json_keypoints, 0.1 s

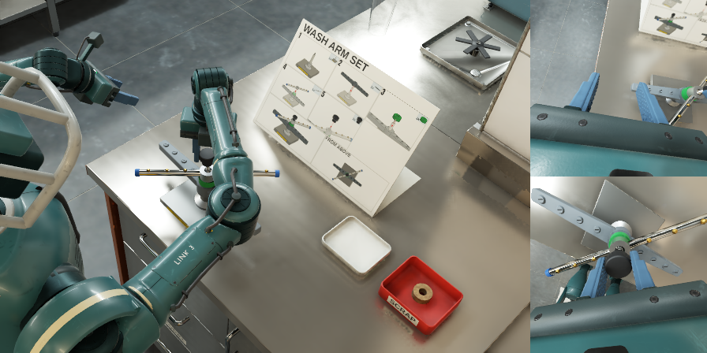R 521 73 171, -1 2 -100, 66 -75 -2, 34. L 474 301 225, 73 -4 -69, -5 -100 0, 56. Base. Camera -105 -645 1202, 50 43 -75, 72 -69 7
{"right": {"points": [522.7, 71.1, 290.5, 503.3, 93.2, 171.1, 539.0, 52.8, 170.0]}, "left": {"points": [386.8, 305.6, 307.5, 472.1, 263.3, 225.3, 475.8, 338.7, 225.0]}, "base": [0.0, 0.0, 0.000]}

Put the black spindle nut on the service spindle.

{"right": {"points": [523.2, 70.7, 288.5, 507.7, 88.4, 169.0, 535.4, 57.0, 168.1]}, "left": {"points": [386.9, 305.5, 307.3, 472.1, 263.1, 225.1, 475.9, 338.6, 224.8]}}
